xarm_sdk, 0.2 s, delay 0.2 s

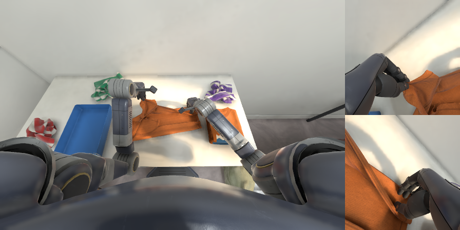R 473 -113 19, 0 0 -100, 98 18 0, 15, tips 16 31 124, 21 61 125, 4 61 125, -12 56 121, -28 58 109. L 477 160 144, 0 0 -100, -100 -1 0, 0, tips 15 -42 125, 22 -50 126, 5 -48 126, -13 -47 122, -28 -49 109. Base. Head 0 62. Camera 97 0 660, 47 0 -88, 0 -100 0
right.set_servo_cartesian([473.3, -112.9, 18.8, 179.9, 0.2, 100.5])
right.set_gripper_position(136)
right.move_thumb(15.6, 31.0, 124.2)
right.move_index(20.9, 61.1, 125.2)
right.move_middle(4.0, 61.5, 124.9)
right.move_ring(-12.2, 56.3, 121.3)
right.move_little(-27.9, 58.2, 109.2)
left.set_servo_cartesian([477.0, 160.2, 144.0, 179.8, 0.0, -89.5])
left.set_gripper_position(0)
left.move_thumb(15.1, -42.0, 124.6)
left.move_index(21.7, -49.9, 125.5)
left.move_middle(5.4, -48.0, 125.9)
left.move_ring(-12.6, -46.6, 121.8)
left.move_little(-27.6, -49.3, 108.8)
base.move(0.0, 0.0, 0.0)
head.move(-0.1, 61.9)

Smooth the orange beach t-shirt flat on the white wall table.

right.set_servo_cartesian([473.1, -113.2, 17.9, 180.0, 0.2, 100.5])
right.set_gripper_position(137)
right.move_thumb(15.3, 30.6, 124.3)
right.move_index(21.0, 62.0, 125.3)
right.move_middle(4.0, 61.8, 125.1)
right.move_ring(-12.2, 56.2, 121.3)
right.move_little(-27.5, 58.9, 109.2)
left.set_servo_cartesian([516.6, 169.1, 128.0, 179.9, 0.0, -89.5])
left.move_thumb(19.9, -79.1, 103.3)
left.move_index(18.4, -28.4, 114.9)
left.move_middle(4.8, -36.9, 119.7)
left.move_little(-27.5, -49.2, 108.8)
base.move(0.0, -0.1, 0.0)
